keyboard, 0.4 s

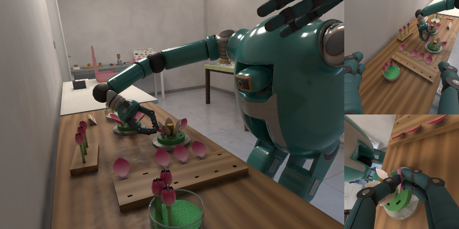R -82 295 769, 80 53 -28, -59 61 -53, 0, tips 0 -7 145, 12 6 147, -12 7 146. L 176 -16 392, -76 50 42, 55 13 83, 126, tips 0 75 145, 12 -74 147, -12 -74 147. Base. Camera 1159, -2 31 95, 100 6 0

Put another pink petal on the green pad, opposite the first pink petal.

R> f10 s1
